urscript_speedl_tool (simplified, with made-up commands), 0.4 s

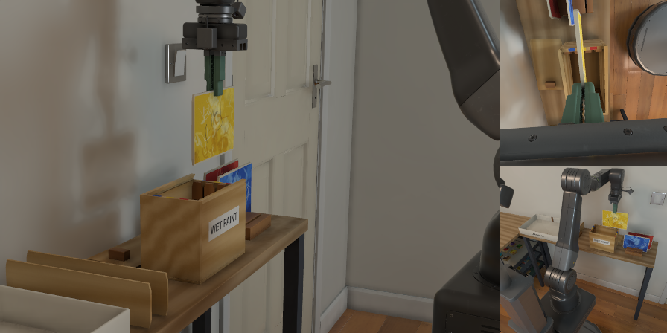R -64 144 1421, 0 100 1, 92 1 -38, 3. Camera 460, 0 20 98, 100 -2 0

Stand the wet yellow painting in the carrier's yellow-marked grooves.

speedl(in_tool([-0.159, -0.006, 0.065, -0.02, -0.01, 0.02]), a=5)
rq_move(255)
